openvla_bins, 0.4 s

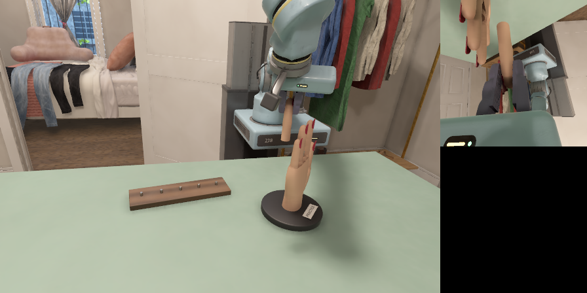R 130 -80 535, 10 65 76, -96 -14 24, 15. Camera 1178, 4 -92 -40

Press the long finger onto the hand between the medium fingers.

154 136 125 127 170 147 0
